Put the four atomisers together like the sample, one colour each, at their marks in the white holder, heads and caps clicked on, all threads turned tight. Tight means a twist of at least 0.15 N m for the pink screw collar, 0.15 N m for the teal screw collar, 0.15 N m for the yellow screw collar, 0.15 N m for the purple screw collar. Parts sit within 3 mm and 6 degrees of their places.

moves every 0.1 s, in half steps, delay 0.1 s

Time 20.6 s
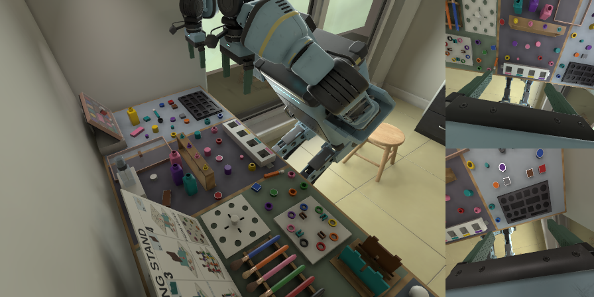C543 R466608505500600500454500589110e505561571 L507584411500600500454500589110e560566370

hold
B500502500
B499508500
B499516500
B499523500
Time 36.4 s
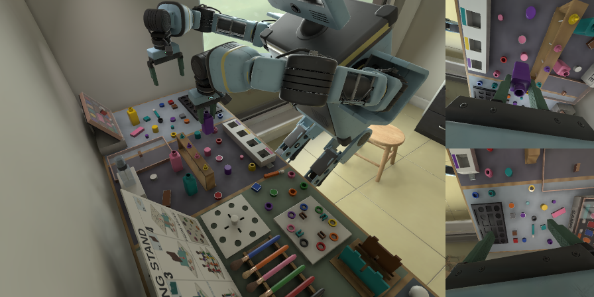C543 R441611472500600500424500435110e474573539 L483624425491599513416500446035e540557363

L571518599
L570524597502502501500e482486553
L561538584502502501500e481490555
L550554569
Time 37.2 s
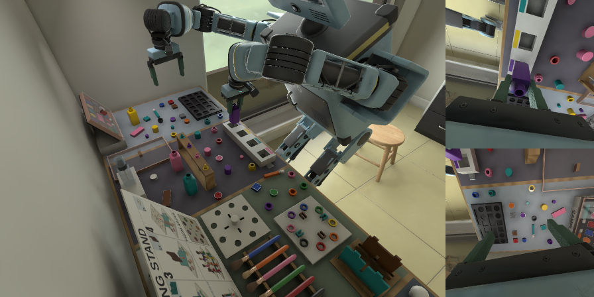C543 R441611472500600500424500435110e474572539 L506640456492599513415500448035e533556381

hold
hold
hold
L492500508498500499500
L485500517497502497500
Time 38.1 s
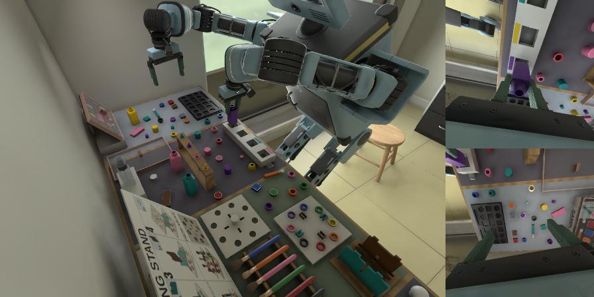C543 R441611472500600500424500435110e474572539 L504642458493599512414500448035e531558384

L502516501
L500518500
L500524500
L500530500
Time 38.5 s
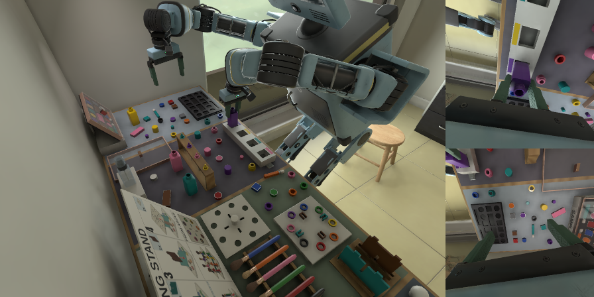C543 R441611472500600500424500435110e474572539 L504645458493599512414500448035e530560385

L500526500
L500518500e495520497
L499510502
hold
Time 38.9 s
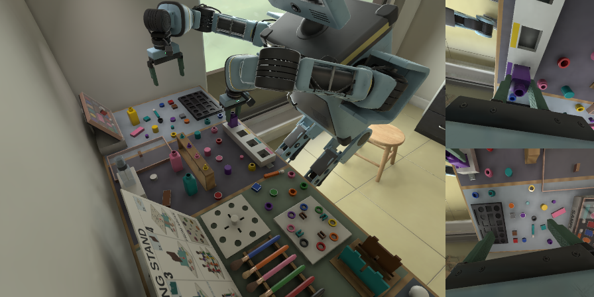C543 R441611472500600500424500435110e474572539 L504651458493599512414500448035e529564385

hold
hold
L500502500500500500513
hold
hold
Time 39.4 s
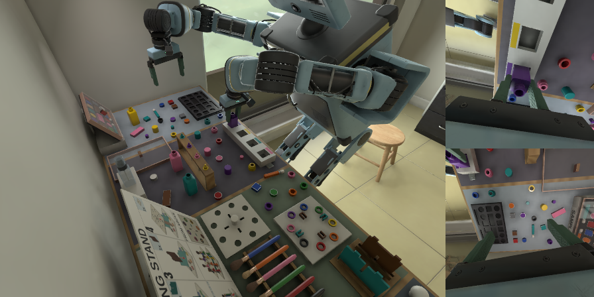C543 R441611472500600500424500435110e474572539 L504651458493599512414500448035e529564385

L500500500
L500488500
L500468500
L499444498
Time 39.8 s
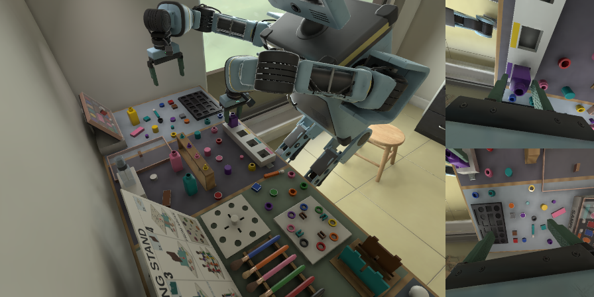C543 R441611472500600500424500435110e474572539 L504650458493599512414500448048e529564385

L495420495500502500500
L490420477498512499504
L479446447498528499500
L466476423496540499500
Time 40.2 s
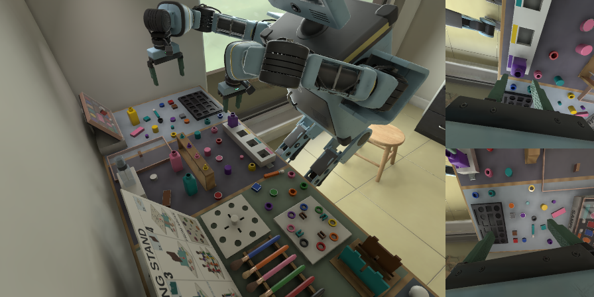C543 R441611472500600500424500435110e474572539 L503635456493599512413500452051e532557381

L460496407496546499500
L457506402496550499500
L456508398494552498500e515524452
L456506398494552498500
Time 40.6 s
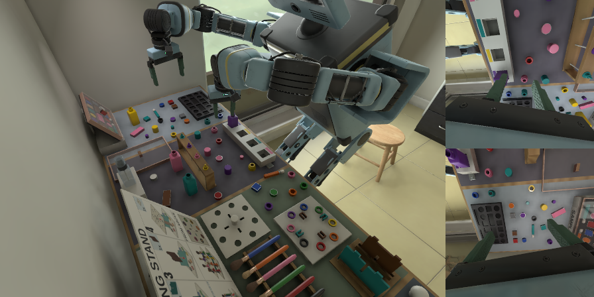C543 R441611472500600500424500435110e474572539 L495633437498599511401500483052e535562367

L458506400494550500500
L458508400495550503500
L456508400495552503500
L456506400493552502500
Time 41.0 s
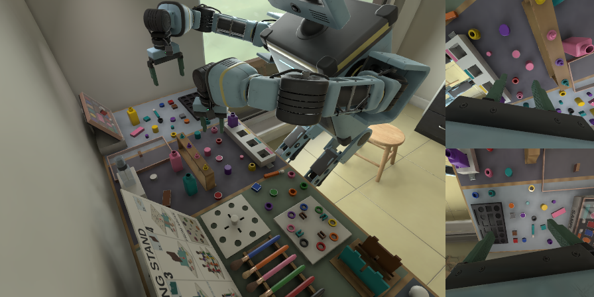C543 R441611472500600500424500435110e474572539 L485634415501600507402500521052e539567358

L455506402493552502500
L456506400495552503500
L457508402495552503500
L458508406495548503500
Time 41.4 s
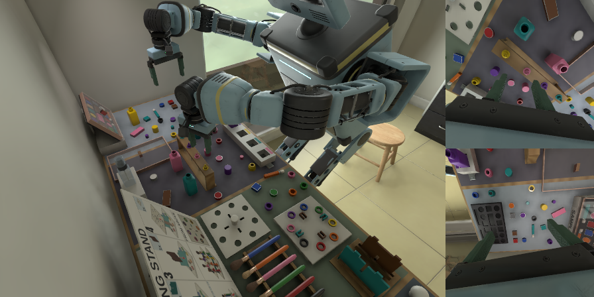C543 R441611472500600500424500435110e474572539 L475635394502600503417500556052e540572354

L464512416497542503500
L473516437497532503500
L484520467498518501500
L492516490
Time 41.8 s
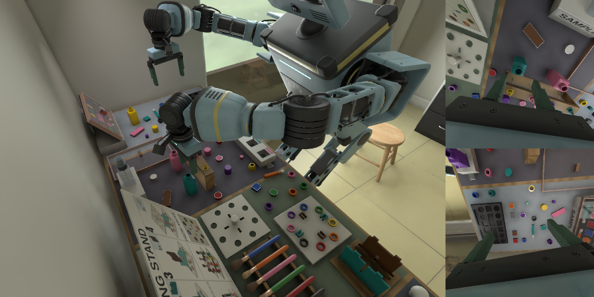C543 R441611472500600500424500435110e474572539 L467638376500600501438500579052e540577353

L499506498500502500500
hold
L500500500
hold
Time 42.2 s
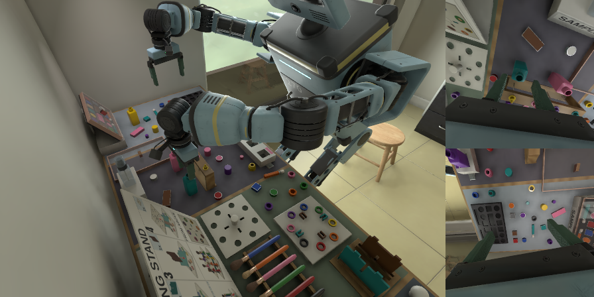C543 R441611472500600500424500435110e474572539 L466640374500600500441500581052e540578353

hold
L502514501499504502500e503498497
L504528501499508502500
L502540499
